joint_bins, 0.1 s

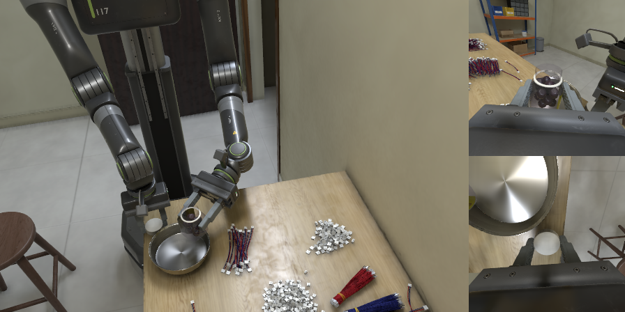R joints 38 -16 43 -9 -80 -167, 556 -17 776, -2 2 -100, 11 -99 -2, 47. L joints 18 3 59 -93 41 -95, 636 90 853, 69 -69 -24, -71 -71 0, 54. Torso joints 817. Camera 1336 126 1583, -78 9 -62, 17 98 -8

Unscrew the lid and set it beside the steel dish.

128 128 125 127 131 129 86 128 128 128 128 128 128 101 128
